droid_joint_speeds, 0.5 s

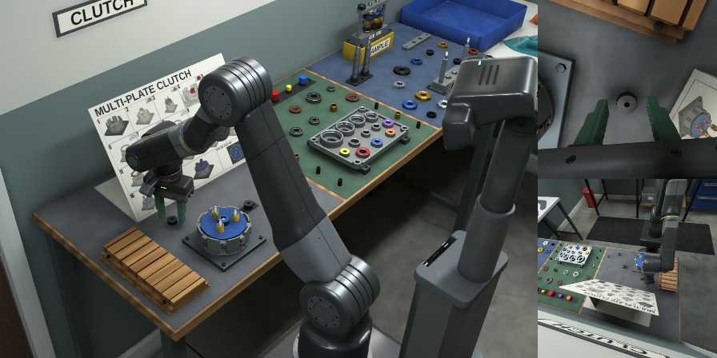R joints -7 42 84 0 53 -107, 578 -4 888, 0 -1 -100, 92 40 0, 44. Torso joints 434. Base. Camera -395 713 1945, 53 -58 -62, -73 -69 2

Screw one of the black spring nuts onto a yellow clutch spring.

[0.00, 0.03, 0.01, 0.02, -0.04, -0.02, 0.97, 0.000, 0.000, 0.000, 0.000]
